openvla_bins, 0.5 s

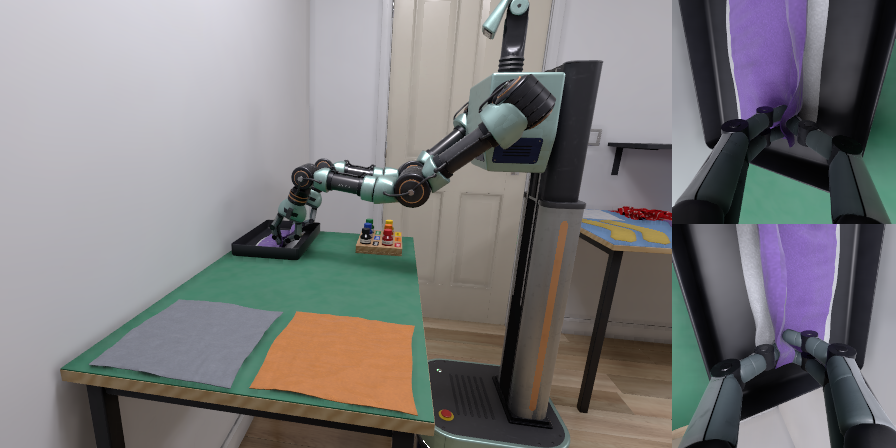R -144 5 1370, -43 89 15, -90 -44 6, 0, tips 0 -6 142, 12 7 144, -12 7 145. L -177 52 1186, -37 83 42, 90 44 -6, 0, tips 0 11 143, 12 -2 146, -12 -3 144. Base. Camera 386, 2 -97 -24

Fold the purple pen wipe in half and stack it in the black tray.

120 119 128 129 125 136 0 128 128 128 128 128 128 128 128 128 120 118 127 132 126 137 0 128 128 128 128 128 128 128 128 128 128 128 128
